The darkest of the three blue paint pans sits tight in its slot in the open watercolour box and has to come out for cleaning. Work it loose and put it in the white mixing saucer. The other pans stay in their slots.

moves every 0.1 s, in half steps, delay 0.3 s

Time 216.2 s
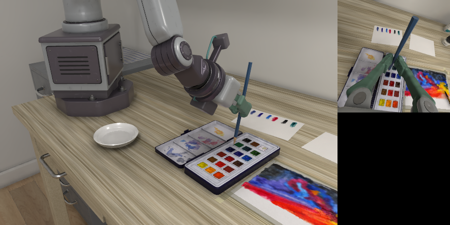C525 R534557379562560550563499422006

R500500500
hold
R504502502
R506506502
R503506503
R499504502
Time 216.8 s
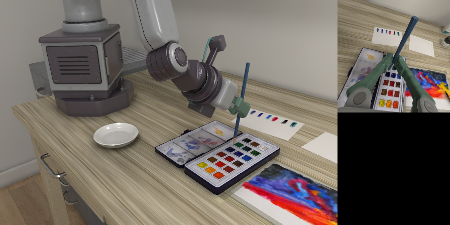C525 R534557379563559551563499422006

hold
R500502500
hold
hold
hold
R498500499
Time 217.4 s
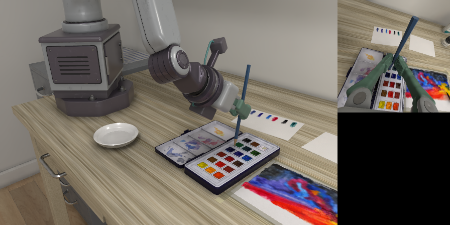C525 R534558379563559551563499422006

R499502497
R497502497
hold
hold
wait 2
R498500499
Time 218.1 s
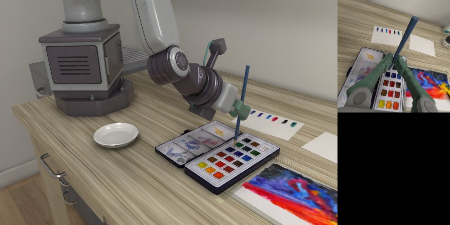C525 R534558379563559551563499422006

hold
R498502499499500502500
R500502500498500504500
R502502501495500507500
R503502503492500510500
R503502503
hold
